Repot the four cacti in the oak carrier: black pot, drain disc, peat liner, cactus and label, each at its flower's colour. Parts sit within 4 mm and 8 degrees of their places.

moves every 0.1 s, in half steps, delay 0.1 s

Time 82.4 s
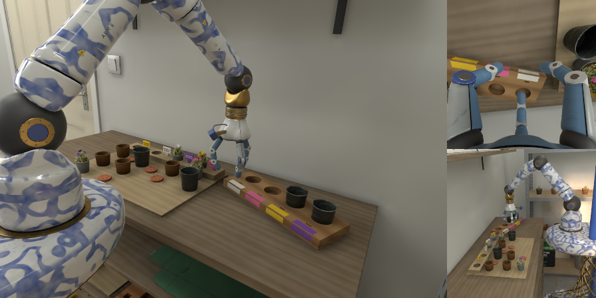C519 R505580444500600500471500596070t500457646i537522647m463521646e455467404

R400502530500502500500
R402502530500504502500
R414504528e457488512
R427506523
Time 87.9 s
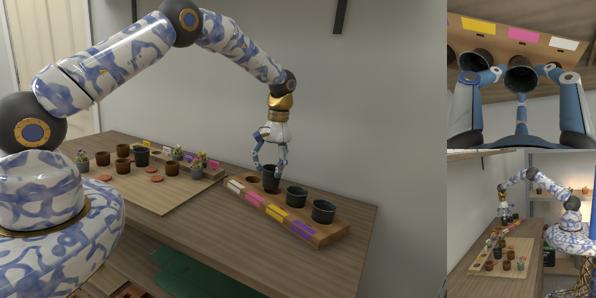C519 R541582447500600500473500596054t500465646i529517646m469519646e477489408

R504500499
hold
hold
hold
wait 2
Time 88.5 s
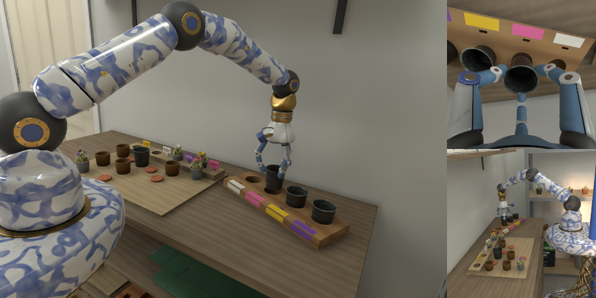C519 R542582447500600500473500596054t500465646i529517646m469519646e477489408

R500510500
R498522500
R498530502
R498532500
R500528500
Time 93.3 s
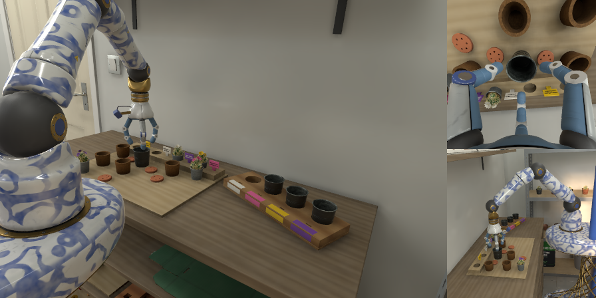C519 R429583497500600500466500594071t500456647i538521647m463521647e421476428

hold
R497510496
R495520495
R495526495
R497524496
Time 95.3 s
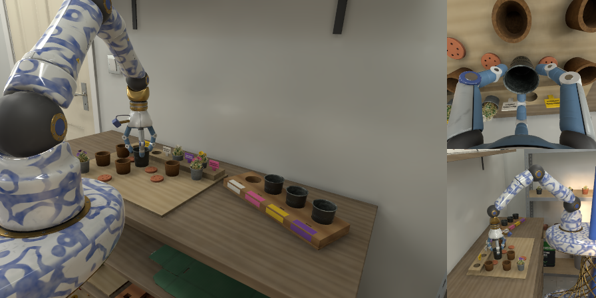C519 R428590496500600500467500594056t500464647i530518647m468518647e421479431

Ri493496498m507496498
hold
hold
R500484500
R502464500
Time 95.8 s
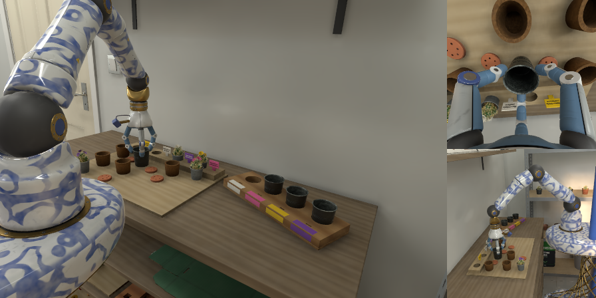C519 R428590496500600500467500594054t500464646i530517647m469518646e421478430

R509444496
R521432492
R541428489
R558436483
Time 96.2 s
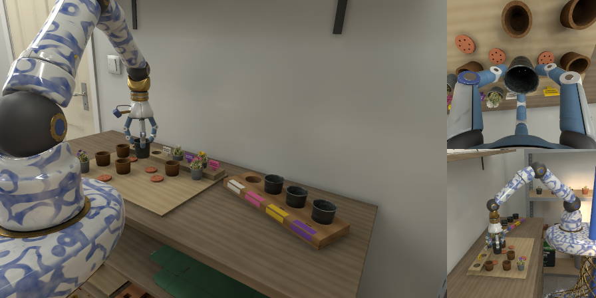C519 R431578495500600501466499594054t500464646i530517647m469518646e423472424

R577452476
R592468471
R602482469
R604492469
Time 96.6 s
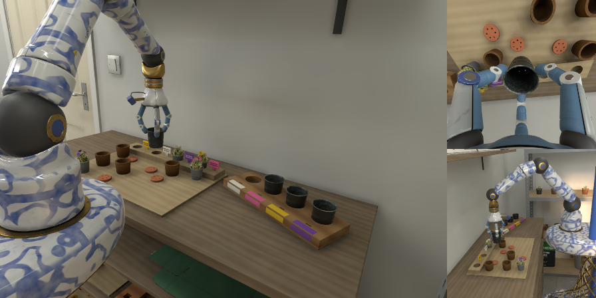C519 R448569490500600501466499594054t500464646i530517647m469518646e431468419

R604498469
R604500467
R604500467
R602500469e536512499
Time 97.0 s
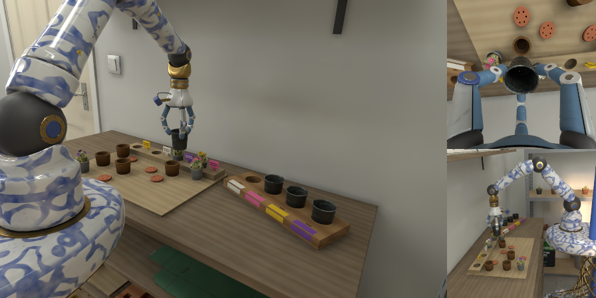C519 R470568483499600500466499594054t500464646i530517647m469518646e440469417

R602500469
R602500469
R604500467
R604502467
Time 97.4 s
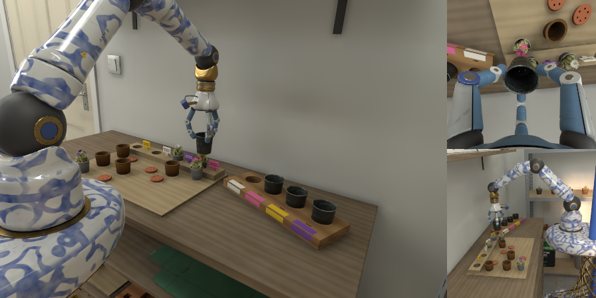C519 R492568477499600500466499594054t500464646i530517647m469518646e449473416

R602506469
R602512469
R601520472
R595528473
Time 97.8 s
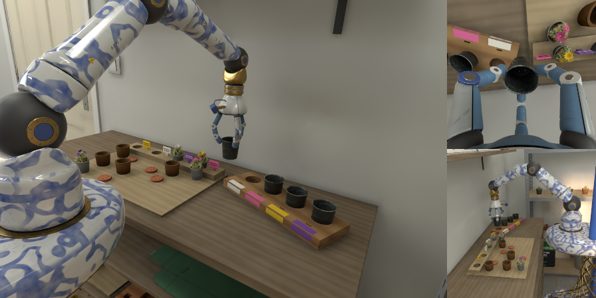C519 R514570470499600500466499594054t500464646i530517647m469518646e461480416

R575540476
R554548482t500505499m506496499
R531542490500500498500
R514530498
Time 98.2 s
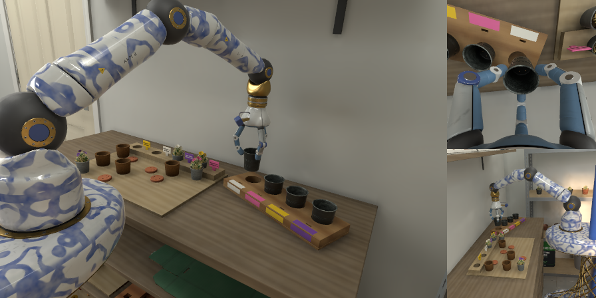C519 R528579466499600500466499594055t500464646i530517647m469517646e470489417

R502518500
R500508500
hold
hold
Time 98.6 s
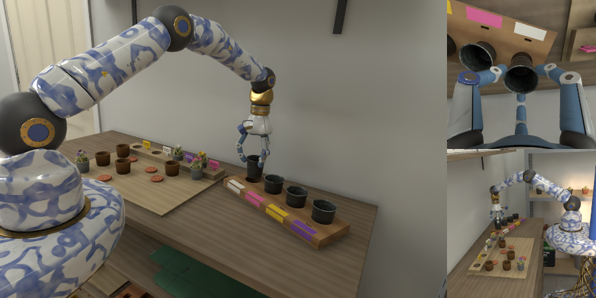C519 R529582466500600500466500594055t500464646i530517647m469517647e470490417

hold
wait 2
R498510500
R496522501
R496532501
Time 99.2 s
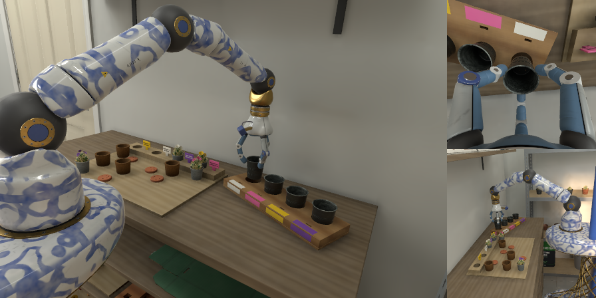C519 R529584466500600500466500594055t500464646i530517647m469517647e471491417

R498534500
R500528500
R500520500t500504500i495497499m505497499
R500512500t500501500i498499500m502499500
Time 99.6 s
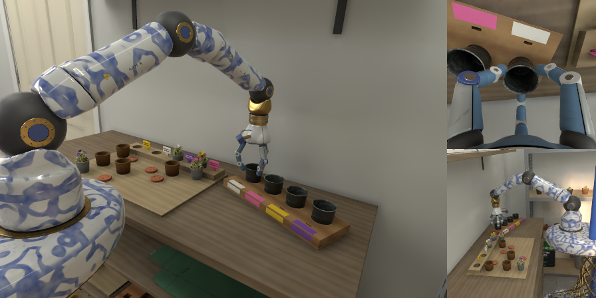C519 R529590466500600500466500594055t500464646i530517647m469517647e472493418

Rt500499500i500501500m499500500
Ri501501500m499501500
Rt500498500i502501500m498502500
Rt500498500i502501500m498502500
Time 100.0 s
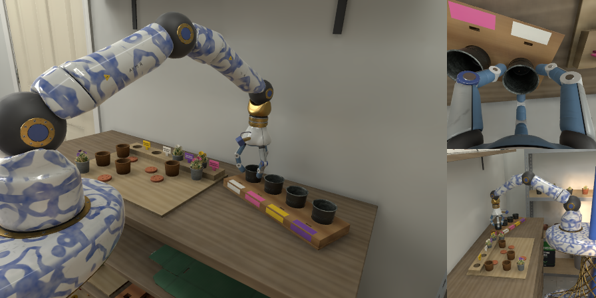C519 R529591466500600500466500594059t500462647i532518647m467518647e472493419

Rt500497500i503502500m497502500
Ri503502500
Ri503502500
Rm499501500
R500498500
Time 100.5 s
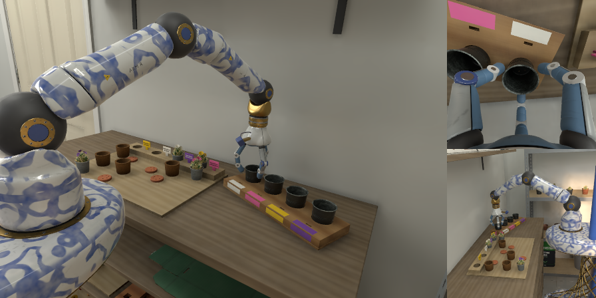C519 R529591466500600500466500594065t500459647i535520647m465520647e472493419

R500492500
R500484500
R500474498
R500470498
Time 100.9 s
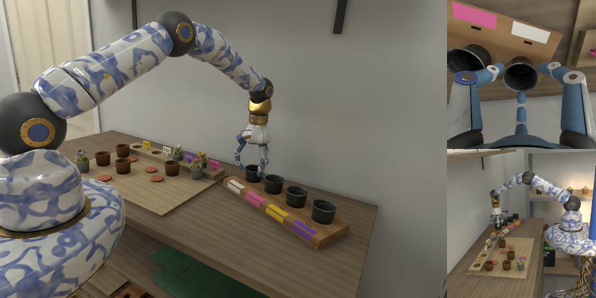C519 R529588466500600500466500594065t500459647i535520647m465520647e471492418

R500472500
R500478500
R500488500
hold
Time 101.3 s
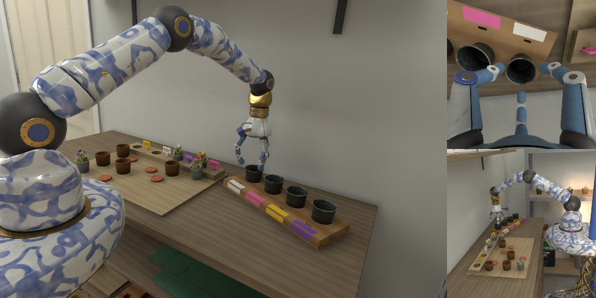C519 R529583466500600500466500594065t500459647i535520647m465520647e470490417

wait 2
Rt500497501i502501501m498501501
Rt500488503i511506503m490506503
Rt500473503i523513503m477513503
Rt500467500i530517499m472516500
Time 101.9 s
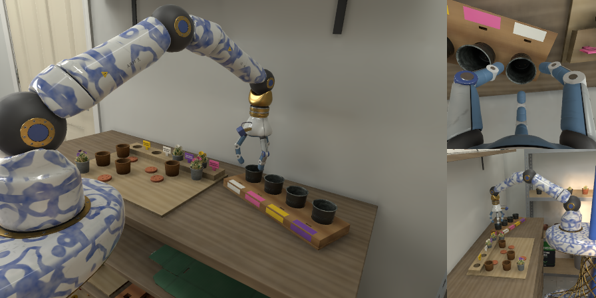C519 R529583466500600500466500594078t500452649i541524649m459523649e470490417

Rt500472498i526515497m474515497
Rt500484497
Rt500491498
Rm497502499
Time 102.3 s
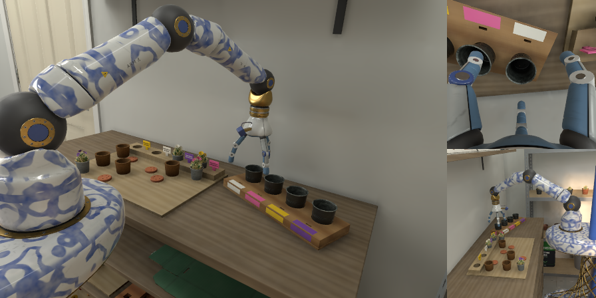C519 R529583466500600500466500594142t500420648i570540647m431540647e470490417

Rt500498499
R494494501t500501500
R483484505500498500500t500501500
R464478513500496500500t500506500i496497500m505497500
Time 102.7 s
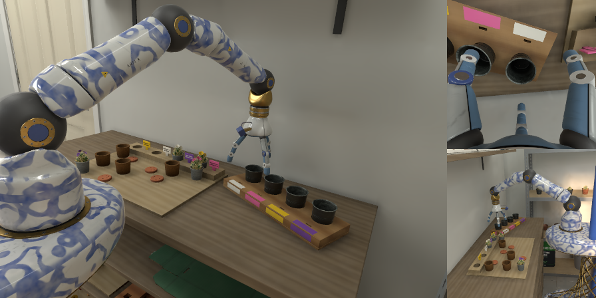C519 R528583466500600500466500594142t500418647i571541647m429541647e469489417

R443478521500492500500t500511500i491495500m510495500
R422484528498486500500t500512500i490495500m510494500
R408488533498482500500t500510499i491495499m509495499
R401490536500480500500t500507499i491495499m509495499
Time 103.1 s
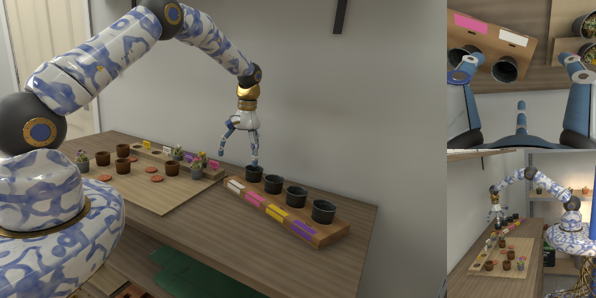C519 R515579471500600500459500591125t500429647i561536647m439535647e461481418

R399492535500478502500t500505500i491495500m510494500
R397494535500476502500t500505500i490494500m510494500e449476509
R397496537500474500500t500506500i490494500m511494500
R399498537498472500500t500508500i490494500m510494500
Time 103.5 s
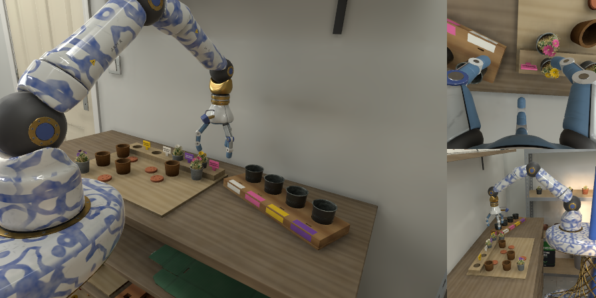C519 R493577478500600500445500583103t500437647i550529647m450529647e450476419

R399500537498470502500t500508500i490494500m510494499
R399500537500470502500t500508500i490494497m510494495
R397498537500470500500t500508500i490494493m510494492
R397500537500472500500t500509500i490494489
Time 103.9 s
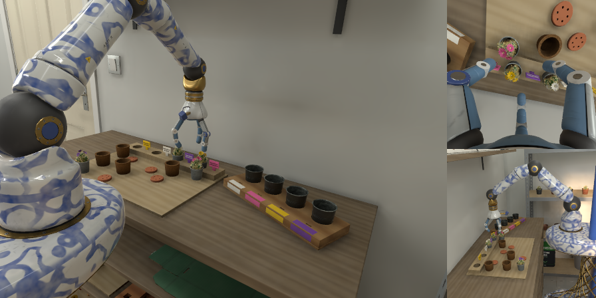C519 R472577486500600500428500569078t500446646i538522645m463521644e442474422

R399502537500472502500t500510499i495497494m505497494
R399502537500472502500t500512493i496498494m504498494
R399504537500474500500t500512489i498499496
R399508537500474500500t500510491i499500499m501500500
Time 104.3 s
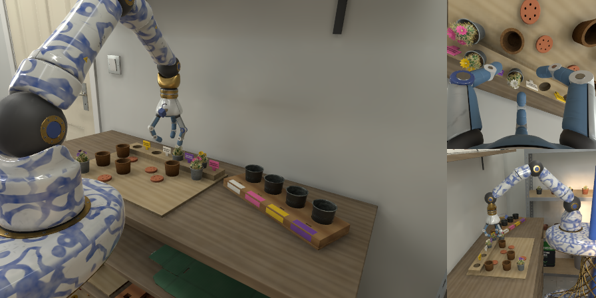C519 R450578494500600500415500553057t500460643i530517636m471517635e434475425

R399512537500476500500t500505500i495497497m504497498
R401520536500478502500t500497503i500500499m500500499
R402528534500482502500t500499499
R416536529500486500500t500501497i500500499m500500499
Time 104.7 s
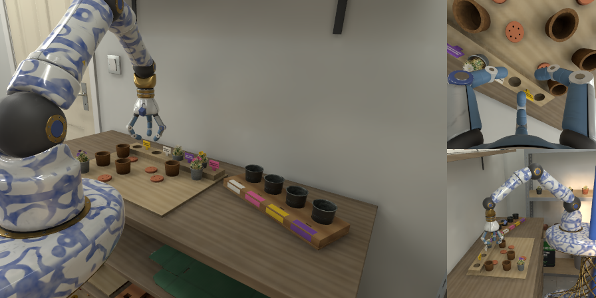C519 R429581501500600499408500538050t500465640i527516633m473516634e426480431

R433544524502490500500t500504497i496498499m504498499
R456544516502494502500t500502497i500500501m500500501e474528523
R479536508i501501501m499501501e484520515
R492524501
